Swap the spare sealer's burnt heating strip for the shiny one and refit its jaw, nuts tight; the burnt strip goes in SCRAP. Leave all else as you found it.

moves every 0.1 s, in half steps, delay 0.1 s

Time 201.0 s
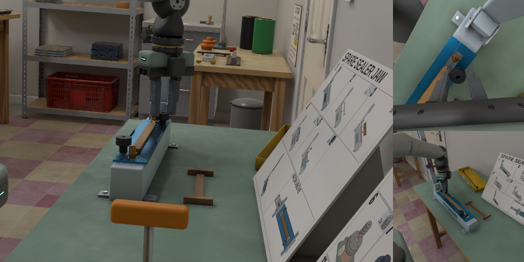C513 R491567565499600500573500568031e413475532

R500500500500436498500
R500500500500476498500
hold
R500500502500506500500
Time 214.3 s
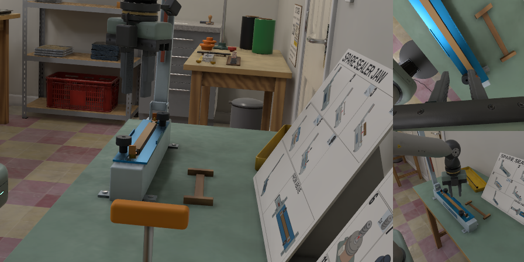C513 R479549517500600501582500442031e392470532

R486526450500514500500
R494550469500510500500
R497554486
R499546496
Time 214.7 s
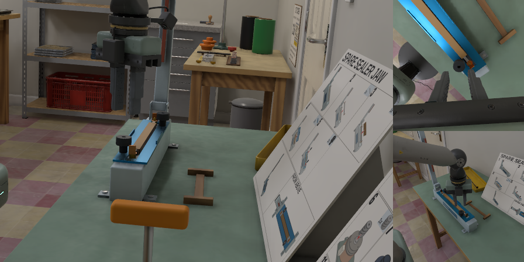C513 R477556509500600501577500436031e393470531

R500526500
hold
R500500500
hold
R500502500
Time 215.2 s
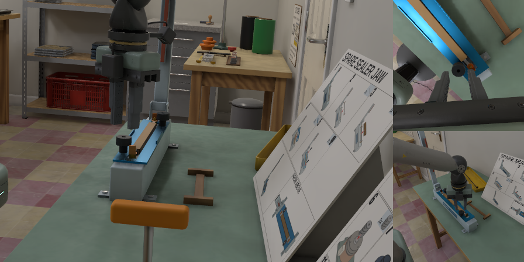C513 R477561509500600500577500436031e394470530

R500512500
R500524500498500500500
R500526500
R498522500
